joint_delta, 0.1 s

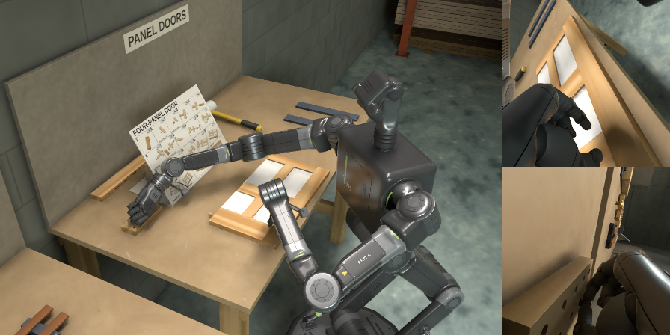R joints 66 35 -54 53 95 -35 -106, 749 -288 26, 80 -16 -57, 19 98 0, 0, tips 18 36 105, 19 54 107, 6 44 72, -10 40 64, -21 39 57. L joints 65 12 -61 110 87 -83 -51, 312 -95 67, 19 -19 -96, 71 71 0, 14, tips 15 -26 124, 15 -68 125, 6 -43 74, -10 -40 66, -22 -39 60. Torso joints 271. Base. Camera 774 1025 1100, -27 -78 -57, -95 32 1

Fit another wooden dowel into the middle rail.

R506502498504495496509500t500503499i500497499m500500497r500500497l500500498 L500500500500500500500499t500500500i500500500m500500500l500500500 B500500500
